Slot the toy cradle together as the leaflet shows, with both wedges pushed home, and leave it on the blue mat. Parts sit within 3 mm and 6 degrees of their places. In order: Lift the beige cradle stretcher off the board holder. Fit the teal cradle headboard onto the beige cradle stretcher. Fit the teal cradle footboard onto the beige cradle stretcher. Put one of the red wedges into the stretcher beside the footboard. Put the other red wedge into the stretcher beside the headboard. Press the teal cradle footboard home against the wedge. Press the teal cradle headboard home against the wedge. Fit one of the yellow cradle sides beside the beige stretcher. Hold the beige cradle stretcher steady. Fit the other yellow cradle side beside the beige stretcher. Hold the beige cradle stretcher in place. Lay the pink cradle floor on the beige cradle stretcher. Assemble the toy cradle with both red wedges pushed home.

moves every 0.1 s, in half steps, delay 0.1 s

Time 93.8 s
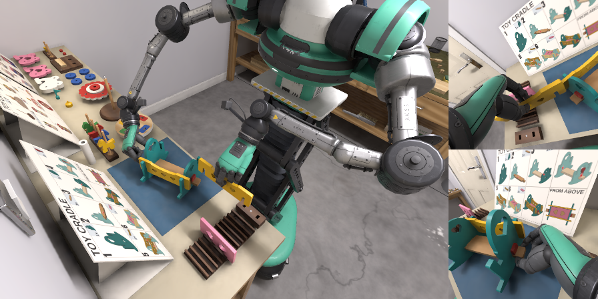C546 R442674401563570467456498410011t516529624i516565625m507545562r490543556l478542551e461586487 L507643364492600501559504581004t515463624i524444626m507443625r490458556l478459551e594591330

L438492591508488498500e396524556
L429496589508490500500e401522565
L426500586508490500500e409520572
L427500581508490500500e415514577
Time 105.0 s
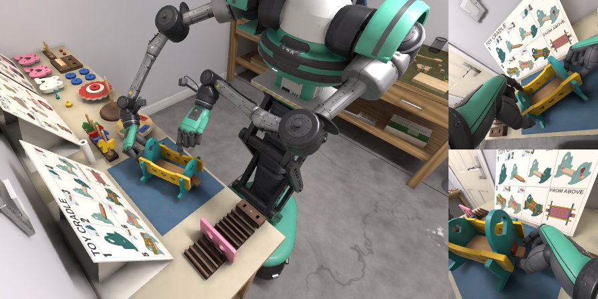C546 R442674401563570467456498410011t515529624i516565625m507545562r490543556l478542551e461586487 L481648397498599486553513584041t515491625i516414626m506457575r490460566l478461560e553599362

L540490473479532494500t500502500i500501500e526490456
L538496467479530494500t500497499i500505499m500500499r500500499l501500499
L536502461479530494500t500499500m500499500r500500499l501500500
L534504456477532495500t500496500r500500501
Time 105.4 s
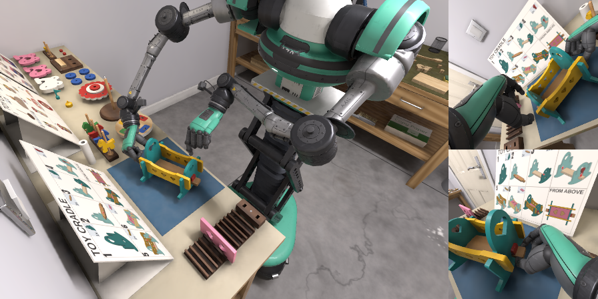C546 R442673401563570467456498410011t515529624i516565625m507545562r490543556l478542551e461586487 L489646392497596471571522567031t515485625i516422625m506457574r490460566l479461559e558596352

L536506453478532496500t500499500i499500500r500500501
L536506453478532496500t500494499i500505500m500500499r500500499l500500499
L538508453479532494500t500499500i500499501m500501500r500500499l500499500
L538508453479530494500t500495499i500503500m500501499e536460453
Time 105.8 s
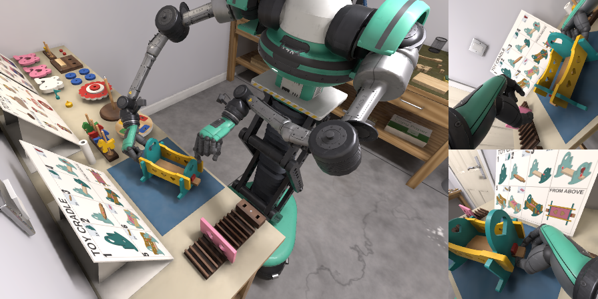C546 R442674401563570467456498410011t515529624i516565625m507545562r490543556l478542551e461586487 L496647382491590458585529545025t515481624i515426625m506456574r490460566l479461559e566591342

L538508453479530494500t499500500i500499500m500500501r500500501l500500501e537456457
L536506453478532496500e540458460
L536508453478532496500t500501500e545460463
L536512453479530494500t500501500
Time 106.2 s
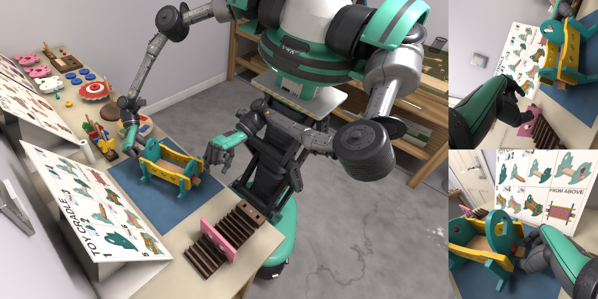C546 R442673401563570467456498410011t515529624i516565625m507545562r490543556l478542551e461586487 L504648372484583447593531520022t515479624i516427625m506457574r490460566l479461560e574582333

L532512454479530494500e551470469
L526516456479532494500e559484475
L520522458478532496500e563494480
L517526461478532496500e562498485
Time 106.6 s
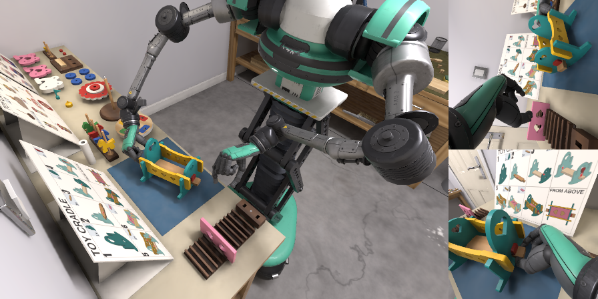C546 R442674401563570467456498410011t515529624i516565625m507545562r490543556l478542551e461586487 L510651362475575439596528494023t515480624i516426625m506456575r490460566l479461560e584577327

L515530462478532496500e559500488
L515530460480532496500e558502492
L513530460480532496500e556500493
L513528460477532495500e553500496
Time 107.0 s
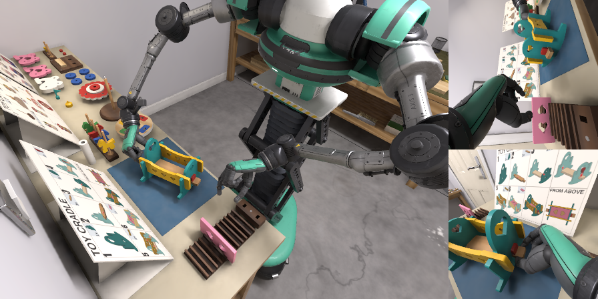C546 R442674401563570467456498410011t515529624i516565625m507545562r490543556l478542551e461586487 L513656354462566435592522468023t515480624i516426625m506456575r490460566l479461560e597577324

Rt502511497 L513530460477532495500e550502499
L510532459480532496500e544504501
L506536458480530496500e537508503
L498540459480530496500e527518506
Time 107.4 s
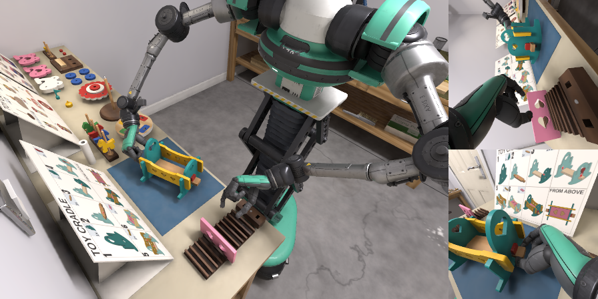C546 R442673401563570467456498410011t516529624i516565625m507545562r490543556l478542551e461586487 L515662346450557435583511446023t515480624i516426625m506456575r490460566l479461560e607577324

L487542460482526497500e518524509
L482538464487520498500e507528510
L478526471493512498500e500524508
L481514481497506499500e497516505
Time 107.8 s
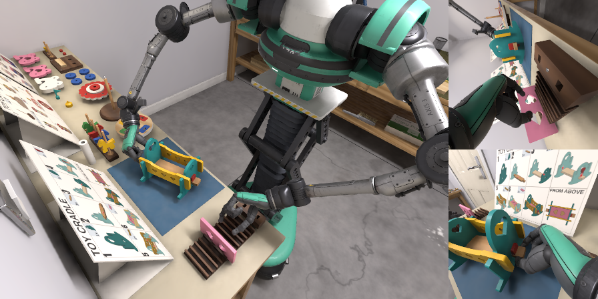C546 R442673401563570467456498410011t516529624i516565625m507545562r490543556l478542551e461586487 L512670337440551438572501431023t515480624i516426625m506456575r490460566l479461560e610582326

L488506487
L494502495
L497500499
hold
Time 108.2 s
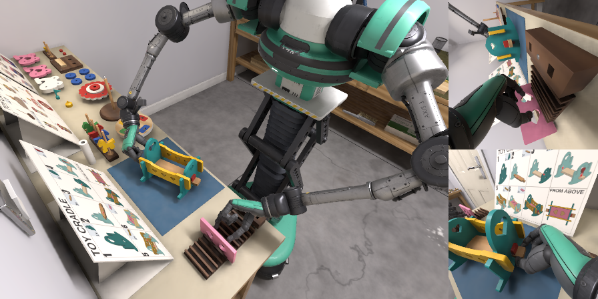C546 R442674401563570467456498410011t516529624i516565625m507545562r490543556l478542551e461586487 L510672334439551439570500429023t515480624i516426625m506456575r490460566l479461560e610584327

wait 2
L499502496498500501500
L496504493
L494506487498500501500
L491508486498502501500
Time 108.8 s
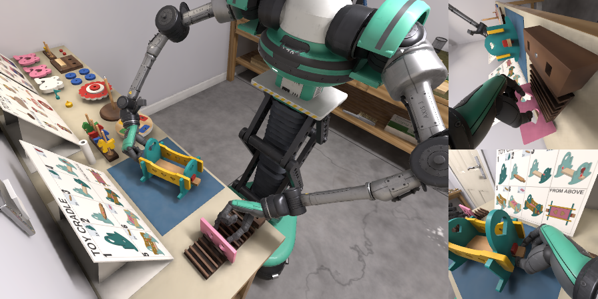C546 R442674401563570467456498410011t516529624i516565625m507545562r490543556l478542551e461586487 L509673334439550439570500429023t515480624i516426625m506456575r490460566l479461560e609584327

L489508485
L490504488497500499500
L493502490
L494500494500500500500t500498500i499502500
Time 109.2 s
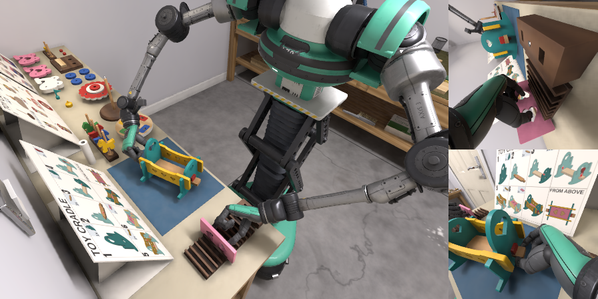C546 R442674401563570467456498410011t516529624i516565625m507545562r490543556l478542551e461586487 L507674331438549439570499429023t515480624i516426625m506456575r490460566l479461560e607585327

L497498497t500496500i499504500
Lt500496500
L500496500t500496500i500505500
L500496500t500497500i500505500
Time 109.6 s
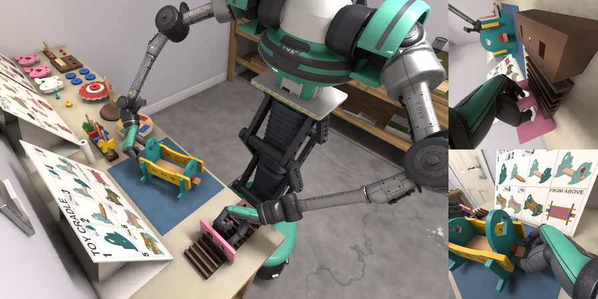C546 R442674401563570467456498410011t516529624i516565625m507545562r490543556l478542551e461586487 L506674330438549439570499428019t515476624i515429625m506456575r490460566l479461560e607585327

L500496500t500497500i500505500
Lt500501500i500501500
L500498500t501496499i501505499m500500499r500500499l500500499
Lt501493499i501508498m500500497r500500497l501500497
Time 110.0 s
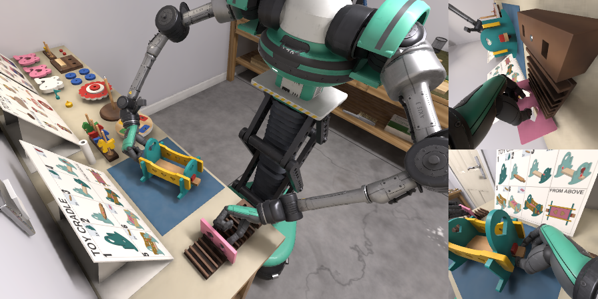C546 R442674401563570467456498410011t516529624i516565625m507545562r490543556l478542551e461586487 L506674330438549439570499429015t515475624i515432626m506456575r490460566l479461560e607585327

Li501507498
Lt501493499i501507499m500500497r500500497l501500497
Li501507499m500500497r500500497l501500497
Lt501492498i501508498m500500497r500500497
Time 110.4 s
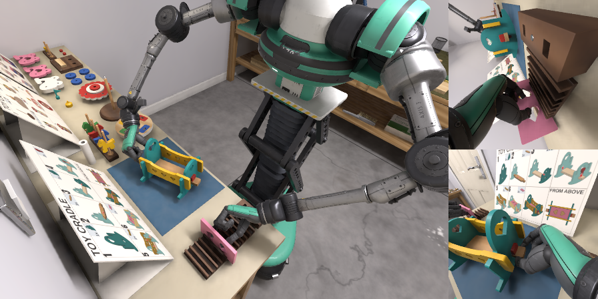C546 R442673401563570467456498410011t516529624i516565625m507545562r490543556l478542551e461586487 L506673330438549439570499429012t515472624i515434625m506456571r490460563l479461556e607585327

L500500500t501489497i501510497m500500497r500500497l500500498
L500492500t501488497i501512497m500500497r500500497l500500498
L500480500t502487496i502513496m500500497l500499498
L499462503502500499500t501490497i502510497m500500497r500499498l500499498
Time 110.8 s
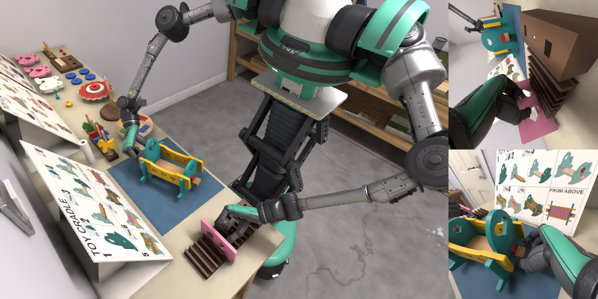C546 R442674401563570467456498410011t516529624i516565625m507545562r490543556l478542551e461586487 L506672330438549439570499428010t515471624i515436625m506456567r490460559l479461553e608584327

L497444505503498497500t501494499i501505499m500500497e513464488
L490426514510494493500m500499498l500499499e507446483
L484414524517490486500t501493498i501507498r499499499e495434483
L476412543524486482500t500493498l500499499e476428484
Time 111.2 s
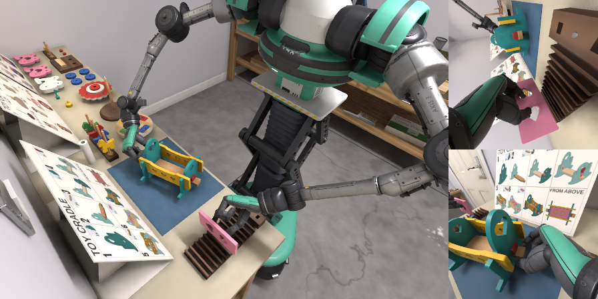C546 R442673401563570467456498410011t516529624i516565625m507545562r490543556l478542551e461586487 L505660332442554440572500430011t516472624i515435625m506456564r490460557l479459552e610577324

L468420560527486479500r500498499e452426488
L462436579527486479500t500491498i501508498e433440494
L457450591527484479500t500489497i501510497m500500499e418452500
L455462598527484479500t501491498i501508498
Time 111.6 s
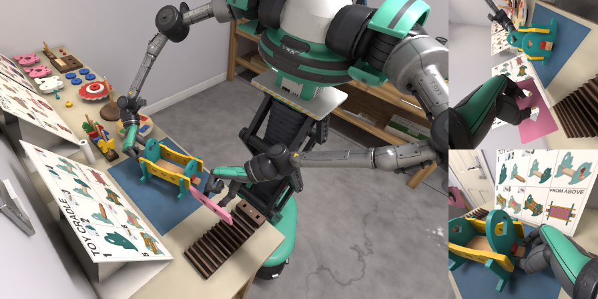C546 R442673401563570467456498410011t516529624i516565625m507545562r490543556l478542551e461586487 L499646345456572446578502438011t515472624i515436625m506455563r490458556l478459551e602564322

L451470597527486479500t501493499i501506499r499499499
L442478596525486480500
L435490594525486480500t500491498i501509498e387478541
L431496593526486482500t500490497i501511497e390484551
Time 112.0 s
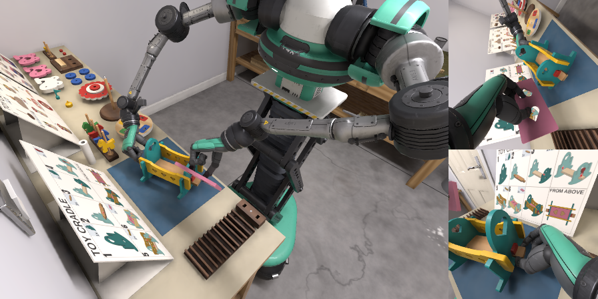C546 R442673401563570467456498410011t516529624i516565625m507545562r490543556l478542551e461586487 L488641365472586457585501447011t516471624i515435625m507455563r490457556l478459551e582557325

L429500589524486484500t501488496i502513496
L433504582521488485500t501487496i502514496
L437506572517492488500t501485496i502515495e435530547
L448506554510496493500e455536537
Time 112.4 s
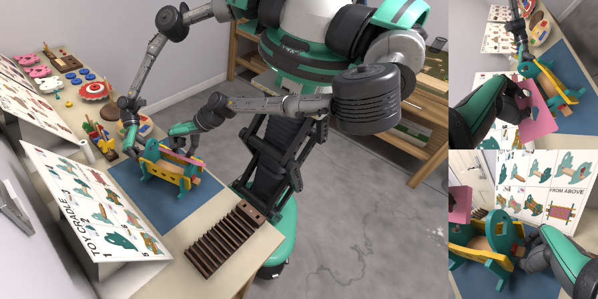C546 R442674401563570467456498410011t516529624i516565625m507545562r490543556l478542551e461586487 L474642383486594469589499455010t515471624i515436625m507455562r490457556l478459551e561555336

L463510535506498498500e469528529
L476504518503498501500
L488504508
Lt501490497i502510497
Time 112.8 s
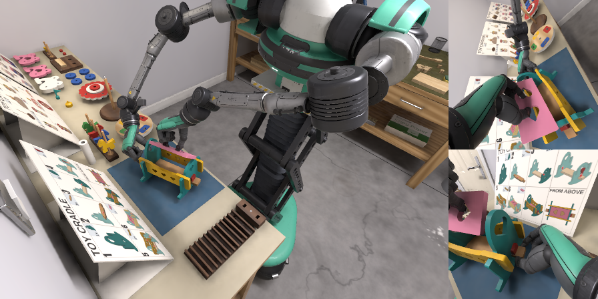C546 R442674401563570467456498410011t516529624i516565625m507545562r490543556l478542551e461586487 L467644390489596473590498456010t515471624i515436625m507455562r490457556l478459551e553560342

Lt500495499i501505499
hold
Lm500500501
Lr500500501
Lt501492498i501508498l500500501
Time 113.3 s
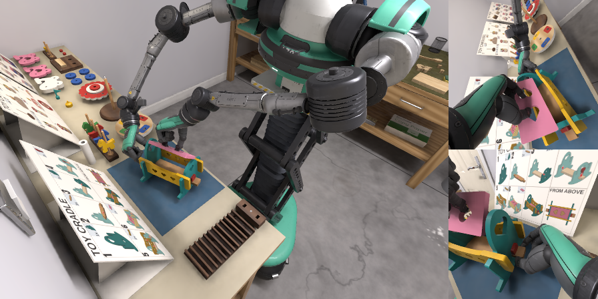C546 R442674401563570467456498410011t516529624i516565625m507545562r490543556l478542551e461586487 L467644390488596473590499456011t515472624i515435625m507455563r490457556l478459551e553561343

hold
hold
L496500501502500499500
L492502502
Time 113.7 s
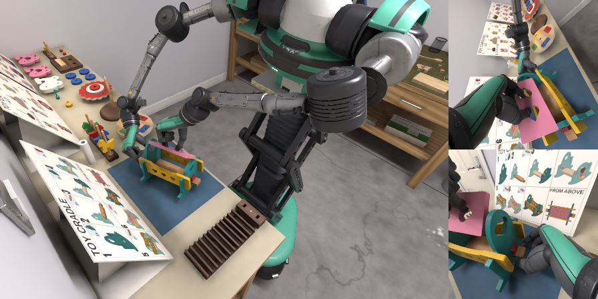C546 R442674401563570467456498410011t516529624i516565625m507545562r490543556l478542551e461586487 L467644390488596473590499456011t515471624i515435625m507455563r490457557l478458552e553561343

L489506505504498501500
L489510505
L491514505503498501500
L495518504503500501500
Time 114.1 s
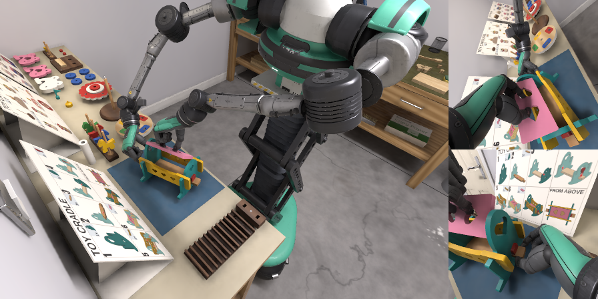C546 R442674401563570467456498410011t516529624i516565625m507545562r490543556l478542551e461586487 L464646391488596475590500457011t515471624i515435625m507455563r490457557l478458552e552562344

L499524503
L500528500
L502530499
L502534499
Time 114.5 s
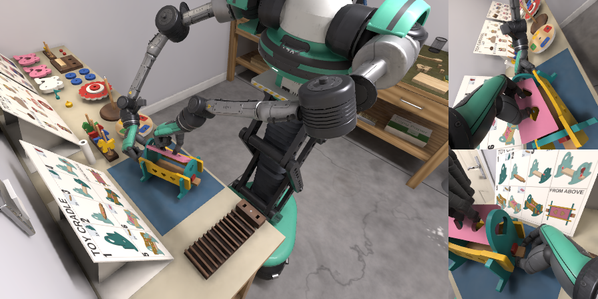C546 R442674401563570467456498410011t516529624i516565625m507545562r490543556l478542551e461586487 L464651392488596476590501457011t515471624i515435625m507455563r490457557l478458552e551566345

L503540501
L501544502
L500542500
L500538500
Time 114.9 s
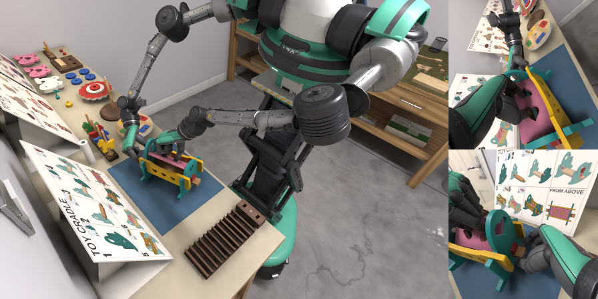C546 R442674401563570467456498410011t516529624i516565625m507545562r490543556l478542551e461586487 L464659392488596476590501457011t515471624i515435625m507455563r490457557l478458552e551572346

L502532499
L501526497
L499522498e505524503
L499520498e509526501
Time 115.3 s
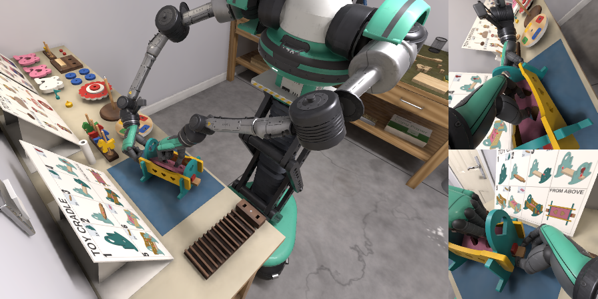C546 R442674401563570467456498410011t516529624i516565625m507545562r490543556l478542551e461586487 L464666391488596476590501457011t515471624i515435625m507455563r490457557l478458552e551577348

L499518498
L499512498
L500512500
L500508500
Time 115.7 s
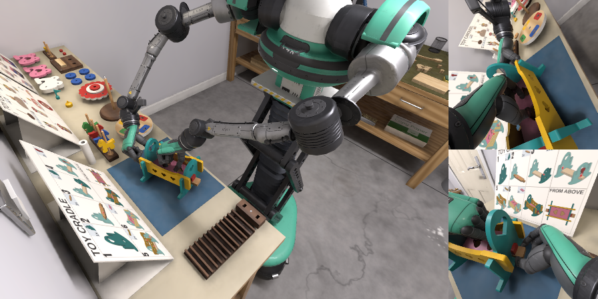C546 R442674401563570467456498410011t516529624i516565625m507545562r490543556l478542551e461586487 L464669391488596476590501457011t515471624i515435625m507455563r490457557l478458552e552581349

L500504500
hold
hold
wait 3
Lt501494499i501506499
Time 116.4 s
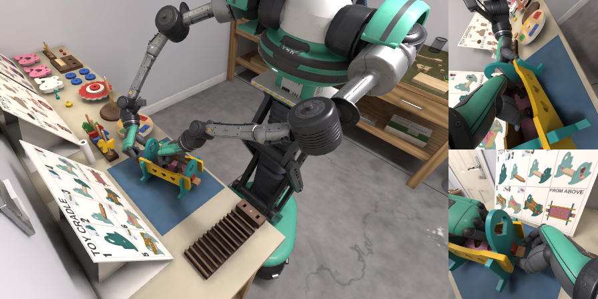C546 R442674401563570467456498410011t516529624i516565625m507545562r490543556l478542551e461586487 L464670391488596476590501457011t515471624i515435625m507455563r490457557l478458552e552582349

Lt500498500i500502500
Lt500501500i500499500
Lt500501500i500499500
Lt500502500i500498500
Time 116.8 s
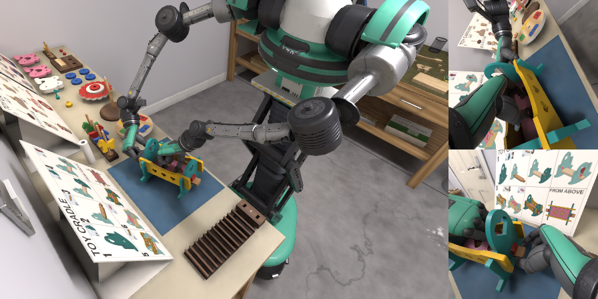C546 R442674401563570467456498410011t516529624i516565625m507545562r490543556l478542551e461586487 L464670391488596476590501457013t515473624i515434626m507455563r490457557l478458552e552582349

Lt500502500i500498500
Lt500503500i500497500
Lm500501504r500502503l501502502
Lm500501507r500501503l500501503
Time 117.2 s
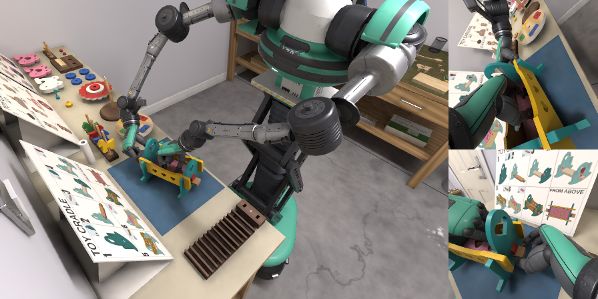C546 R442674401563570467456498410011t516529624i516565625m507545562r490543556l478542551e461586487 L464670391488596476590501457017t515475624i515431626m507455564r490457557l478459552e552582349

Li500499500m500501507r500503504l501502504
Lm500500506r500503504l501501505
L503500501m500501503r500502504
Rt500508498i500493498 Lm500500502
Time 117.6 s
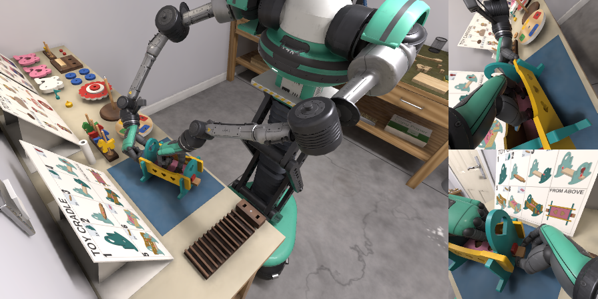C546 R442674401563570467456498410011t516529624i516565625m507545562r490543556l478542551e461586487 L464670391488596476590501457018t515476624i515430626m507457572r490461563l479461557e552582349

Rt500503499i500497499 Lm500499502l500500502
Rt500499500i500501500 L500498500r500499501
Rt501499500i501501500 Lr500499501
Rt501498500i501502500 Lr500499501
Rt500498500i500502500
Rt500496500i500504500 Lr500500501
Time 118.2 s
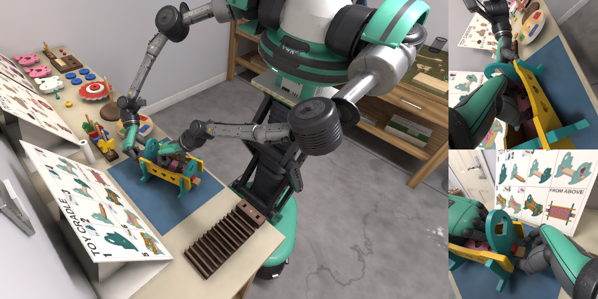C546 R442674401563570467456498410015t516527624i516568625m507545562r490543556l478542551e461586487 L464670391488596476590501457018t515476624i515430626m507456574r490460565l478461560e552582349

Rt500496500i500503500m500499504r500499502l500499501
Ri500502500m500498507r500498506l501498505
Ri499501500m499499508r500499504l500499503
Rt499499500m499500506r500497504l501498503
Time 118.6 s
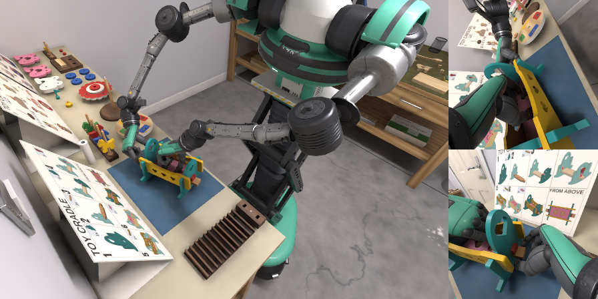C546 R442673401563570467456498410019t516523624i516571625m507543568r490541560l478540554e461586487 L464670391488596476590501457018t515476624i515430626m507456574r490460566l478461560e552582349

Rm500501504r500498504l501498503 L501496502
Rm500500502 L503488501
Rm500500502 L503470501
Rr500500502l500500501 L503450503
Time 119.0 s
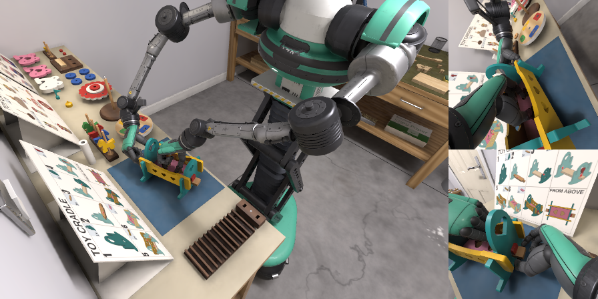C546 R442674401563570467456498410020t515522624i515572625m506543573r490539564l479538557e461586487 L464668392488596476590501457018t515476624i515430626m507456574r490460566l478461560e552581349

R498498501 L506422506
R495496504r500501501l500501501 L516406505e508438470
R488492510r500501501 L541408496e526436456
R480484517l500501501 L565422486e543446449
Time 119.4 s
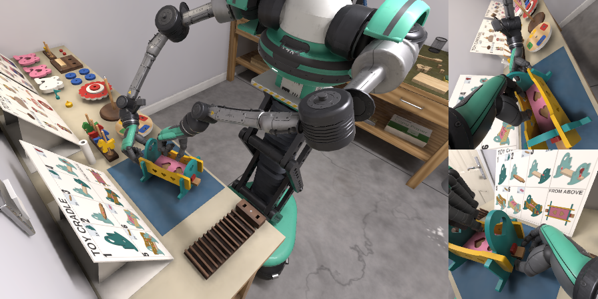C546 R441673402563570467456498410020t515522624i515572625m506543574r490540565l479539559e461586487 L467652392487596476590501457018t515476624i515430626m507456574r490460566l478461560e554573344

R480466531l500500501 L583434478e560456444
R486444548 L589442476e569460445
R492424563 L578454480e558464459
R497416570 L558468486
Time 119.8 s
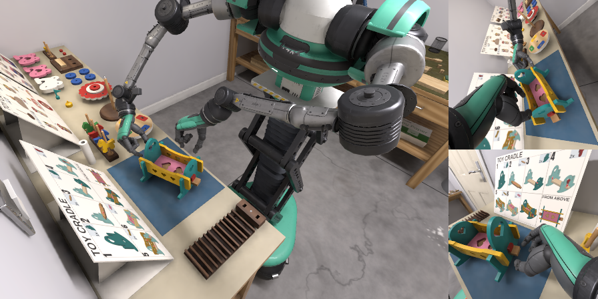C546 R438665409563570467455498410020t515522624i515572625m506543574r490540566l479539560e460581493 L483639388487596476590502457018t515476624i515430626m507456574r490460566l478461560e565564333

R498426561 L531484492
R499446544 L511494496
R499472523
hold
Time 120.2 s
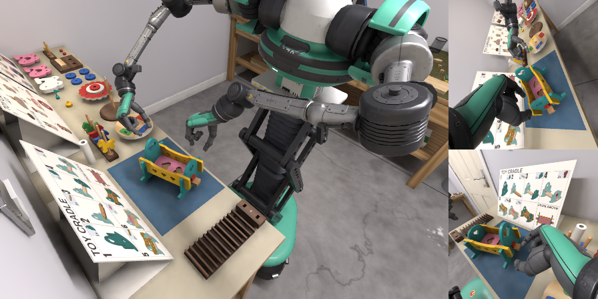C546 R437652421563571467455498411020t515522624i515572625m506543574r490540566l479539560e463571507 L489636387488596476590501457018t515476624i515430626m507456574r490460566l478461560e571560329

R500498500
hold
hold
hold
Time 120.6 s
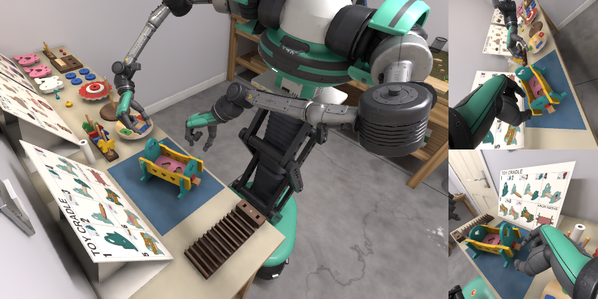C546 R437651421563570467456498410020t515522624i515572625m506543574r490540566l479539560e463570508 L489636387488596476590501457018t515476624i515430626m507456574r490460566l478461560e571560329

hold
hold
hold
hold
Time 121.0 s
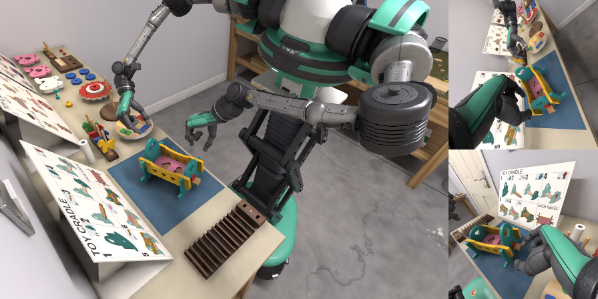C546 R437651421563570467456498410020t515522624i515572625m506543574r490540566l479539560e463570508 L489636387488596476590501457018t515476624i515430626m507456574r490460566l478461560e571560329

hold
hold
hold
hold
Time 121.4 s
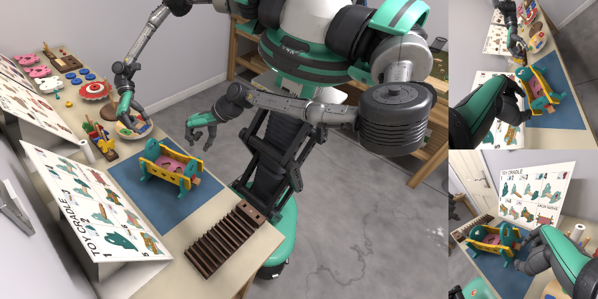C546 R437651421563570467456498410020t515522624i515572625m506543574r490540566l479539560e463570508 L489636387488596476590501457018t515476624i515430626m507456574r490460566l478461560e571560329

done
